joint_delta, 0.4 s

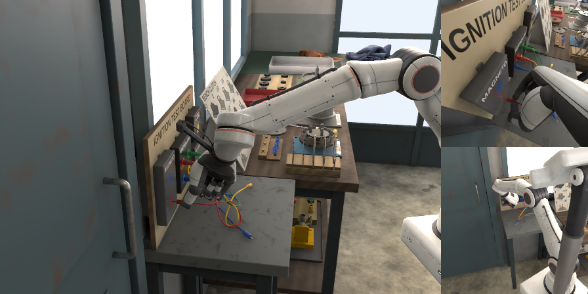R joints 1 34 77 -54 69 116, 799 -118 102, 50 7 -86, -28 -93 -25, 0, tips 23 51 154, 26 78 157, 9 64 89, -14 61 80, -31 60 73. Torso joints 439. Base. Camera 867 906 724, -14 -90 -41, -99 16 -1

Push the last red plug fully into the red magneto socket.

R501505491501502495500t502505498i501494497m500500501r500500500l501500500 B500500500
